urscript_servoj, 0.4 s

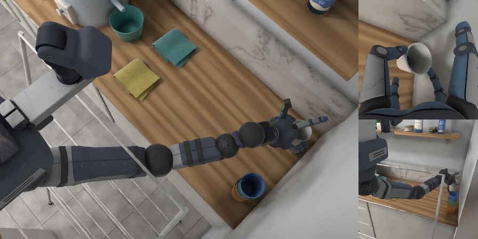R joints 33 54 56 -10 -58 94, 645 -385 149, 70 -36 -62, -45 -89 0, 64, tips 0 -40 146, 96 0 143, 0 40 146, -91 0 144. Torso joints 353. Base. Camera 142 -329 1150, 24 22 -94, 72 -69 2
servoj([0.5842, 0.9366, 0.9784, -0.1684, -1.0086, 1.6439])
rq_move(146)
set_thumb([0.000, -0.040, 0.146])
set_index([0.096, 0.000, 0.143])
set_middle([0.000, 0.040, 0.146])
set_ring([-0.091, 0.000, 0.144])
set_torso([0.353])
set_base([0.000, 0.000, 0.0000])

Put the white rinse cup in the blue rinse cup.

servoj([0.5844, 0.9362, 0.9720, -0.1674, -1.0006, 1.6423])
rq_move(170)
set_thumb([0.000, -0.031, 0.144])
set_index([0.095, 0.000, 0.142])
set_middle([0.000, 0.027, 0.143])
set_ring([-0.090, 0.000, 0.145])
set_torso([0.381])
